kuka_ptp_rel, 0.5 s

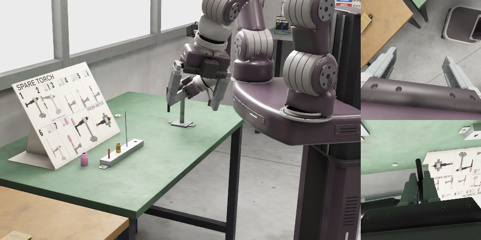R joints 88 31 48 100 -65 -55 1, 238 -541 914, 75 -32 -58, 40 92 1, 15. L joints 22 10 -10 129 22 48 54, 368 247 1138, 17 -23 -96, -98 -3 -17, 94. Torso joints 759. Base. Camera 662 1321 1445, -23 -93 -30, -97 23 3

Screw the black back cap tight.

R: PTP_REL {A1 3.18, A2 10.51, A3 -12.29, A4 -9.70, A5 -34.35, A6 -1.51, A7 13.92}
R: GRIP(10.3)
L: PTP_REL {A1 0.17, A2 -0.14, A3 0.01, A4 0.15, A5 0.07, A6 0.01, A7 -0.22}
